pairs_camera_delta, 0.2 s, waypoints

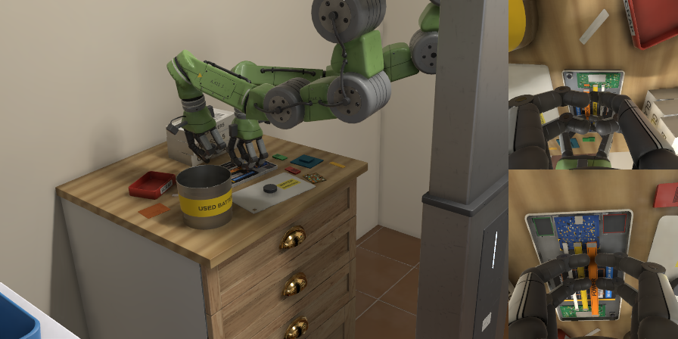R -19 -7 1752, 3 92 40, 64 29 -71, 5, tips 18 -11 130, 18 10 130, -18 10 130, -18 -11 130. L -126 -29 1666, 16 86 49, -64 -29 72, 0, tips 0 0 147, 18 -11 108, -18 -11 108, -18 11 108. Base. Camera 1628, -6 -91 -41

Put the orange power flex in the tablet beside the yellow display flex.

R: position x=+0 y=+2 z=+0 grip=-3 thumb thumb_x=+0 thumb_y=+1 thumb_z=-1 index index_x=+0 index_y=-3 index_z=-1 middle middle_x=+0 middle_y=-4 middle_z=-2 ring ring_x=+0 ring_y=+3 ring_z=-1 | L: thumb thumb_x=+0 thumb_y=+0 thumb_z=+0 index index_x=+0 index_y=-1 index_z=+1 middle middle_x=+0 middle_y=+0 middle_z=+0 ring ring_x=+0 ring_y=+0 ring_z=+0 | base forward=+0 left=+0 turn_left=+0.0
